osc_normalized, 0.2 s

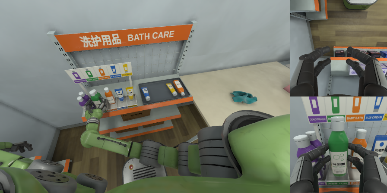R 527 228 125, 99 0 -13, 0 -100 0, 42, tips 18 -29 146, 18 29 146, -18 29 146, -18 -29 146. L 286 597 75, 0 0 -100, -100 0 0, 42, tips 19 29 146, 18 -29 147, -18 -29 146, -18 29 147. Base. Camera 105 -12 665, 58 -13 -80, -21 -98 0

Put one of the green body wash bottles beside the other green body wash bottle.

[0.014, 0.046, -0.116, -0.003, -0.030, 0.003, 0.57, 0.000, 0.000, 0.000, 0.000, 0.000, 0.000, 0.000, 0.000, 0.000, 0.000, 0.000, 0.000, 0.001, 0.003, -0.002, 0.000, 0.000, 0.000, 0.33, 0.000, 0.000, 0.000, 0.000, 0.000, 0.000, 0.000, 0.000, 0.000, 0.000, 0.000, 0.000, 0.000, 0.000, 0.000]
